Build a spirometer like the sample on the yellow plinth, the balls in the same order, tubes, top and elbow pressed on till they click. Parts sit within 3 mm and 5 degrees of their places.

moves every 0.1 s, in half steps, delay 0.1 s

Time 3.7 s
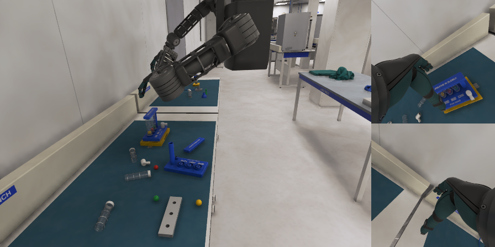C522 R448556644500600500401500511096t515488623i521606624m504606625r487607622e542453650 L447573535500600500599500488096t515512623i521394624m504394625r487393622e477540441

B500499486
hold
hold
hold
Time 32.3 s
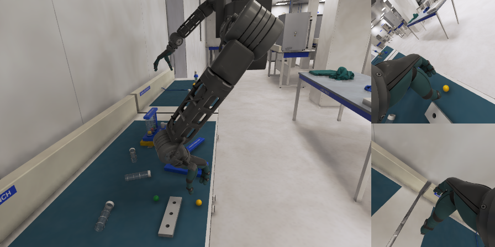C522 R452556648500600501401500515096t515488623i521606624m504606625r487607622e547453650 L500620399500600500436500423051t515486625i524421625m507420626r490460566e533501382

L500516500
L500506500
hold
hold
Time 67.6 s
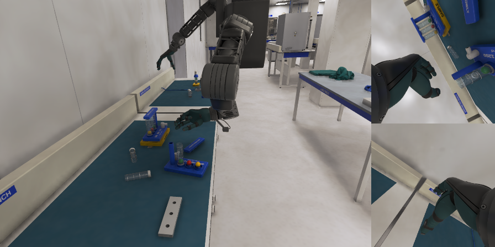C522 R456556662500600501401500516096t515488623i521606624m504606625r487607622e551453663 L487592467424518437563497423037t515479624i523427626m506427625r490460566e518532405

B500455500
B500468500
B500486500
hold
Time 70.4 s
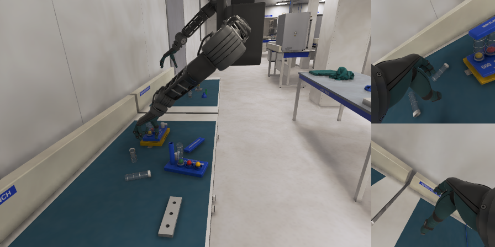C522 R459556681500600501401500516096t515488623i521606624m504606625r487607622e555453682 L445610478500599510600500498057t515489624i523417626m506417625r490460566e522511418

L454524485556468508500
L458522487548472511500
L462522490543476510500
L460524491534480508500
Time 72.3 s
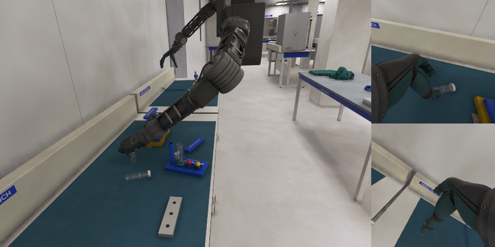C522 R459556681500600501401500516096t515488623i521606624m504606625r487607622e555453682 L426622475479577561595501532046t515483624i523422626m506422625r490460565e523530422

L503520501
L504532502501500497500e508532512
L503538501e507538514
L500538500500502500500e506536516
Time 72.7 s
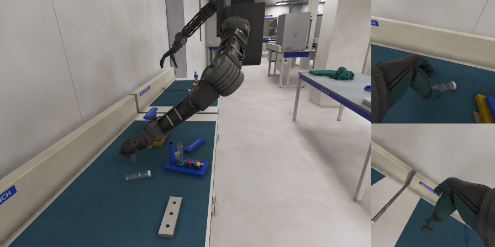C522 R459556681500600501401500516096t515488623i521606624m504606625r487607622e555453682 L427626475480577561595500532046t515484624i523423626m506423625r490460566e524533424

L500532500e503530515
L500526500e503524512
L500520500e502520511
L500514500e503512508
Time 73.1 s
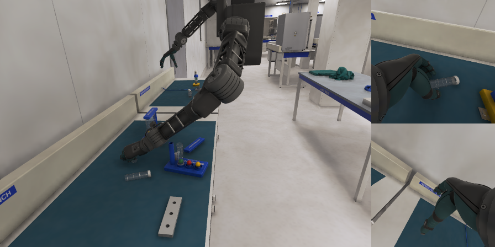C522 R459556681500600501401500516096t515488623i521606624m504606625r487607622e555453682 L427632475480577561595500531046t515484624i523423626m506423625r490460566e525540427

Le502504503
hold
hold
Lt500499500i500502500m500501500
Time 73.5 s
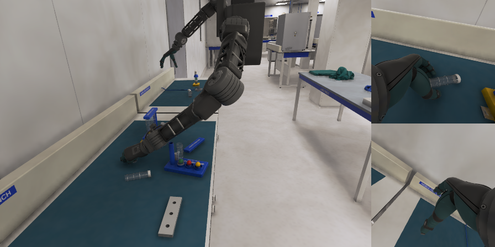C522 R459556681500600501401500516096t515488623i521606624m504606625r487607622e554453682 L427634475480577561595500531046t515484624i523423626m506423625r490460566e525542428

Lt500495500i500505500m500505500
Li500506500
Lt500495500i500506500m500505500
Lt500496500i500506500m500505500
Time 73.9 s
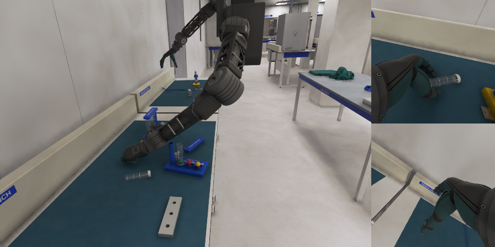C522 R459556681500600501401500516096t515488623i521606624m504606625r487607622e555453682 L427634475480577561595500531037t515480624i523428626m506427625r490460566e525542428

Lt500496500i500506500m500505500
Lt500496500i500506500m500505500
Lt500496500i500506500m500505500
Lt500495500i500506500m500505500
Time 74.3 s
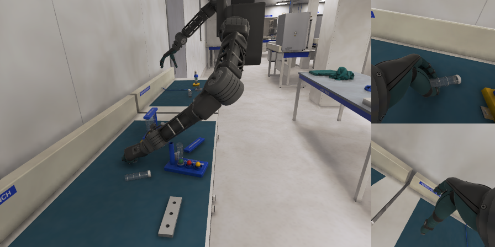C522 R459556681500600501401500516096t515488623i521606624m504606625r487607622e555453682 L427634475480577561595500531026t515476624i524435626m506434625r490460566e525542428

Lt500501500i500501500m500502500
Lt500495499i500503499m500501499r500500499
Lt501489497i499505498m500503498r500500497
Lt501486497i499506498m500504498
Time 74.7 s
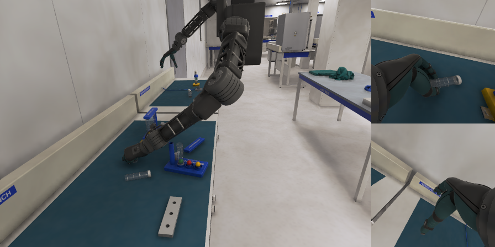C522 R459556681500600501401500516096t515488623i521606624m504606625r487607622e555453682 L427634475480577561595500531025t515476625i524437626m506435625r490460566e525542428

L500492500i499506498m500505498r500500497
L500482500i499507498m500506498r500500497
L499468498r500500497
L500456500r500500497
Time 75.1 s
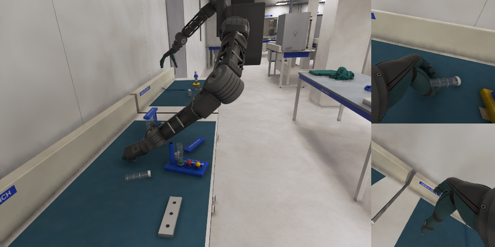C522 R459556681500600501401500516096t515488623i521606624m504606625r487607622e555453682 L427632475480577561595500531023t515474624i524437626m506435625r490460562e525540427

L500452500
L502456499r500499497
L502464499
L500472500
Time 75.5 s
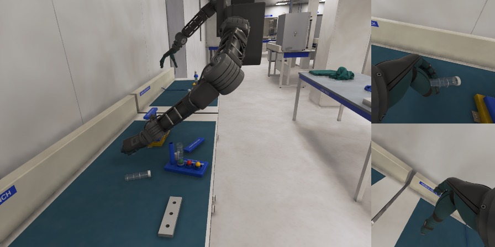C522 R459556681500600501401500516096t515488623i521606624m504606625r487607622e555453682 L427622475480577561595500531023t515474624i524437626m506436625r490459558e523531423

L500482500t502487497i499507498r500499498
L500492500
hold
hold
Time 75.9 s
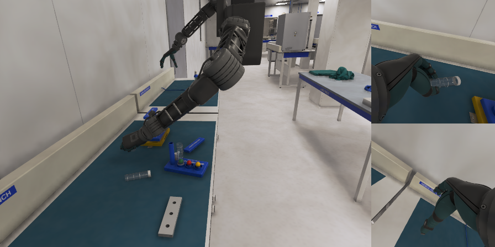C522 R459556681500600501401500516096t515488623i521606624m504606625r487607622e555453682 L427619475480577561595500531023t515474624i524437626m506436625r490458556e523527421

L500498500
L500490500
L500480500
L500476500
L500478500
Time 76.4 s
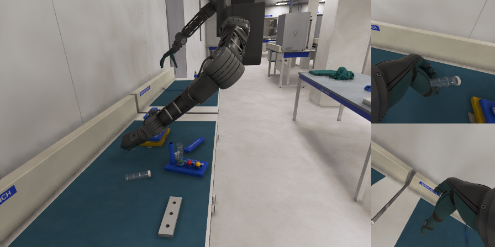C522 R459556681500600501401500516096t515488623i521606624m504606625r487607622e555453682 L427617475480577561595500531023t515474624i524437626m506436625r490458556e523525421

L500488500
hold
hold
hold
B500501505
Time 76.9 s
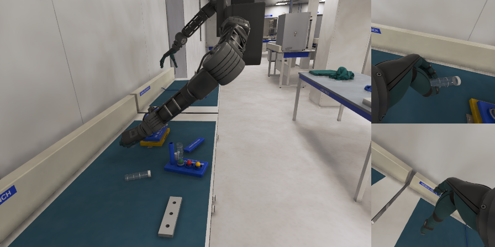C522 R459556681500600501401500516096t515488623i521606624m504606625r487607622e555453682 L427614475480577561595500531023t515474624i524437626m506436625r490458556e523523420

B500503513
B500505523
B500506532
B500508541
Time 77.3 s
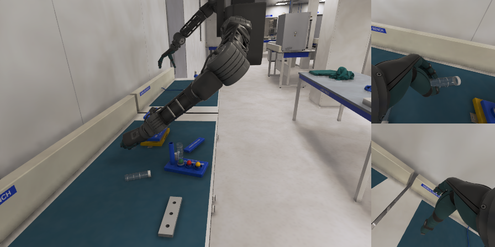C522 R454556677500600501401500513096t515488623i521606624m504606625r487607622e550453681 L430614470478577560594500534023t515474624i524437626m506436625r490458556e527523418

B501510550
B501511558
B501512564
B502514570
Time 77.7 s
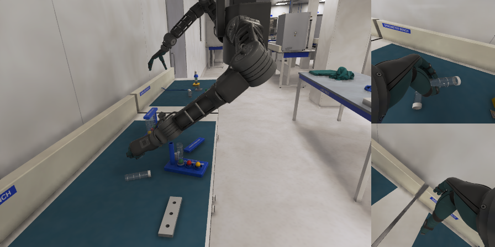C522 R437556656500600501400500499096t515488623i521606624m504606625r487607622e532453673 L442614447470577557588500547023t515474624i524437626m506436625r490458556e546523410

B504515575
L499498498 B505516579
B505516582
B506516583
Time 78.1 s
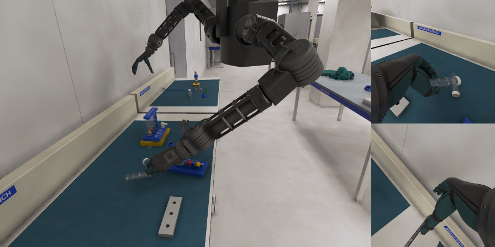C522 R417556620500600501403500477096t515488623i521606624m504606625r487607622e505453657 L466614417458577549576500565023t515474624i524437626m506436625r490458556e576523403

B508516584
B509515584
B509514582
B509513579
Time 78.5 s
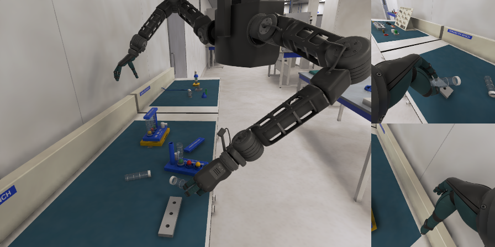C522 R401556574500600500411500454096t515488623i521606624m504606625r487607622e478453631 L499614389448577537558500582023t515474624i524437626m506436625r490458556e609523402

B510512575
B510510570
B509509564
B508508558
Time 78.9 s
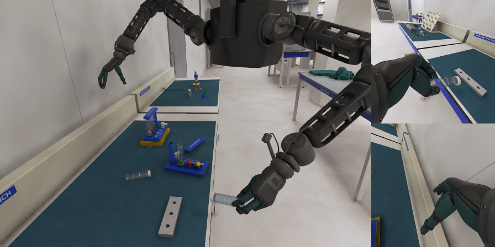C522 R396556530499600500423500436096t515488623i521606624m504606625r487607622e458453604 L532614372441577525538500592023t515474624i524437626m506436625r490458556e636523409

B507506550
B506504542
B505503533
B504502524
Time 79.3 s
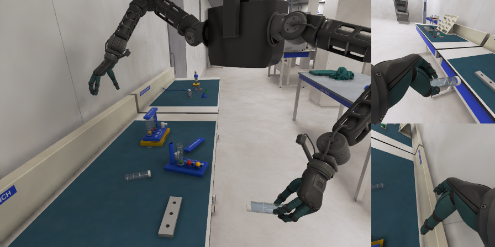C522 R397556501499600500434500425096t515488623i521606624m504606625r487607622e447453583 L556614365438577515524500597023t515474624i524437626m506436625r490458556e653523418

B502502514
hold
hold
hold
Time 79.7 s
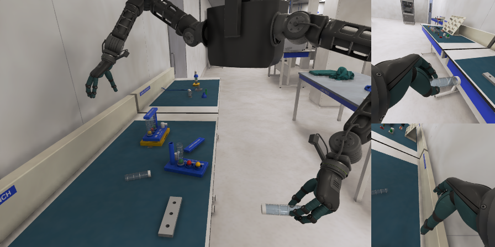C522 R399556492499600500438500422096t515488623i521606624m504606625r487607622e444453576 L564614364437577512519500598023t515474624i524437626m506436625r490458556e658523421

hold
hold
L500488500
L500476500
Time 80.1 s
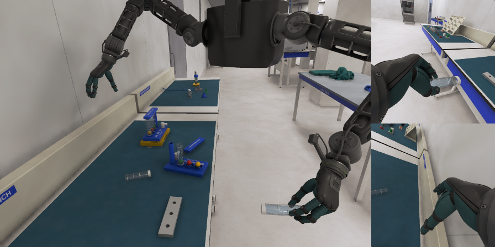C522 R399556492499600500438500422096t515488623i521606624m504606625r487607622e444453576 L563614364437577512519500598023t515474624i524437626m506436625r490458556e658523421

L500462500
L500454500
L500454500
L502458499
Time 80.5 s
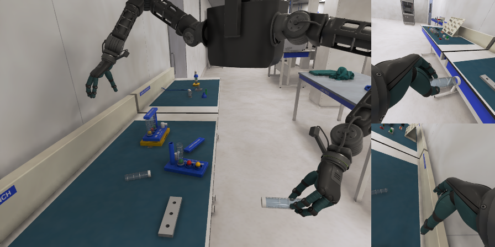C522 R399556492499600500438500422096t515488623i521606624m504606625r487607622e444453576 L563607364437577512519500598023t515474624i524437626m506436625r490458556e660517421

L503466501
L500474500
L498486501
Lt502487497m500504499r500499500
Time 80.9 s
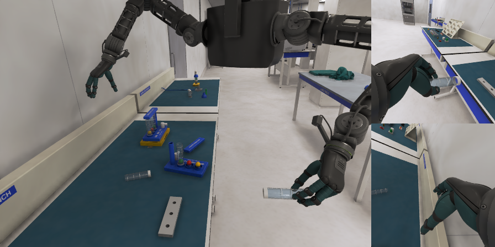C522 R399556492499600500438500422096t515488623i521606624m504606625r487607622e444453576 L563600364437577512519500598023t515474624i524437626m506436625r490458556e661511421

hold
hold
hold
hold
hold
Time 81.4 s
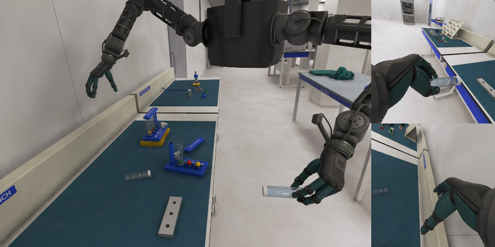C522 R399556492499600500438500422096t515488623i521606624m504606625r487607622e444453576 L563599364437577512519500598023t515474624i524437626m507435625r490457556e661511421

hold
R502504499 L499504498
R502516499e500516500 L499516498e499516498
R500532500e501532502 L500532500e500532500
R501546502e498546501 L501546502e500544500
R500552500e496548501 L501552502e497548499
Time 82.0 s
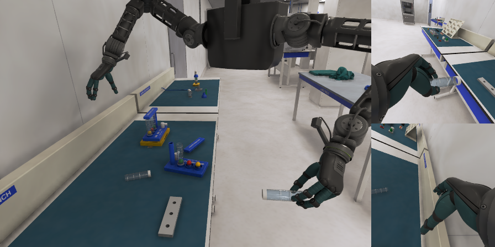C522 R399560492499600500438500422096t515488623i521606624m504606625r487607622e444456576 L563603364437577512519500598023t515474624i524437626m507435625r490457556e661514421

R500550500e497548499 L500550500e497548499
R500548500e497546499 L500548500e500548500
R500540500e500540500 L500540500e500542500
R500538500e500538500 L498538501e500538500
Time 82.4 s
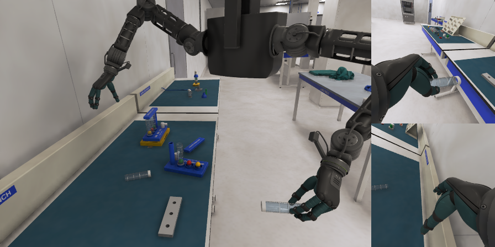C522 R399570492499600500438500422096t515488623i521606624m504606625r487607622e444466576 L563613364437577512519500598023t515474624i524437626m507435625r490457556e661525421

R500536500e503538501 L497534499e500536500
R500532500e506536501 L500532500e503534501
R500518500e507522500 L501518502e504522502
hold
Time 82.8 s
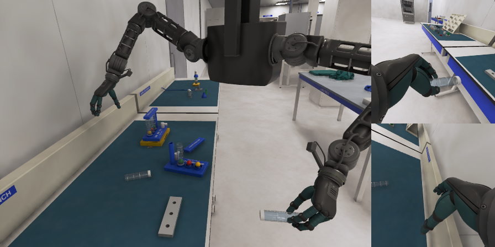C522 R399578492499600500438500422096t515488623i521606624m504606625r487607622e444474576 L563621364437577512519500598023t515474624i524437626m507435625r490457556e661532421

hold
hold
hold
L500488500
